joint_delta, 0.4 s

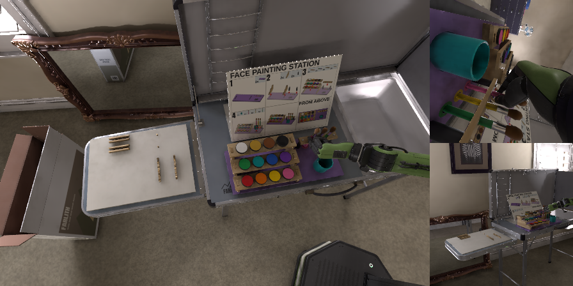R joints -13 47 102 -21 -25, 523 -448 890, 63 -66 -42, 73 68 2, 0, tips 15 35 125, 16 56 126, 7 45 63, -11 43 55. Torso joints 717. Base. Camera 712 29 1691, 17 -37 -91, -93 -37 -2

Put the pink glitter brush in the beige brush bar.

R503491491507490501t503518494i503483493m500500500r500500500
